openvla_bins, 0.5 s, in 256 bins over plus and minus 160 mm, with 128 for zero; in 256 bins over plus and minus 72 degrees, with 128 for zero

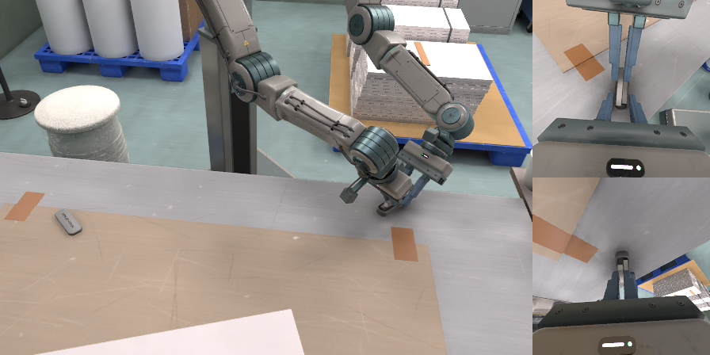R 278 45 1043, 37 46 80, -63 -51 59, 8. L 308 45 1082, -56 82 12, -63 -52 58, 26. Camera 754, 1 -76 -65

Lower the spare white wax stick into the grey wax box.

129 132 131 128 128 128 18 128 128 128 128 128 128 54
